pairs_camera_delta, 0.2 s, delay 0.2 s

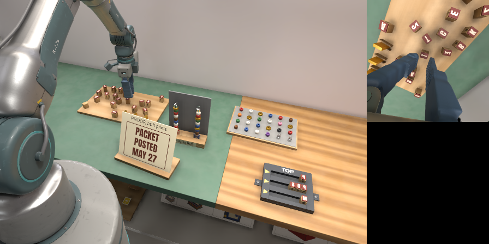R -228 -129 1108, -2 76 64, 1 -64 76, 23. Base. Camera 686, 2 -76 -65

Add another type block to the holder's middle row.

position x=-1 y=+10 z=+7 grip=+3 | base forward=+0 left=+0 turn_left=+0.0
